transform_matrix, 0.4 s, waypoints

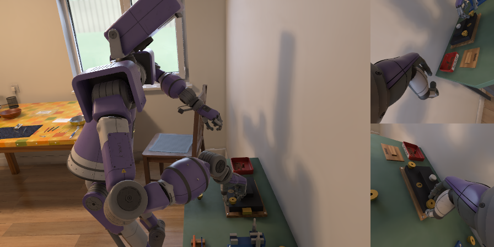R 400 -180 59, 0 -2 -100, 81 59 -1, 31, tips 15 24 124, 24 70 125, 6 69 125, -10 40 64. L 390 248 138, 34 6 -94, -71 67 -22, 10, tips 18 -29 107, 18 -64 108, 6 -44 74, -10 -41 66. Base. Camera 266 -961 686, -2 92 -38, 100 -1 -6
right matrix: -0.586 0.810 -0.003 0.400 0.810 0.586 -0.019 -0.180 -0.014 -0.013 -1.000 0.059; gripper: 0.031; thumb: 0.015 0.024 0.124; index: 0.024 0.070 0.125; middle: 0.006 0.069 0.125; ring: -0.010 0.040 0.064
left matrix: -0.620 -0.707 0.340 0.390 -0.737 0.673 0.056 0.248 -0.269 -0.216 -0.939 0.138; gripper: 0.010; thumb: 0.018 -0.029 0.107; index: 0.018 -0.064 0.108; middle: 0.006 -0.044 0.074; ring: -0.010 -0.041 0.066
base: 0.000 0.000 0.000

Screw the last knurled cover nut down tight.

right matrix: -0.996 0.093 -0.002 0.402 0.093 0.996 -0.007 -0.180 0.001 -0.007 -1.000 0.060; ring: -0.010 0.040 0.066
left matrix: -0.620 -0.707 0.340 0.390 -0.737 0.673 0.056 0.248 -0.268 -0.216 -0.939 0.137; ring: -0.010 -0.041 0.065
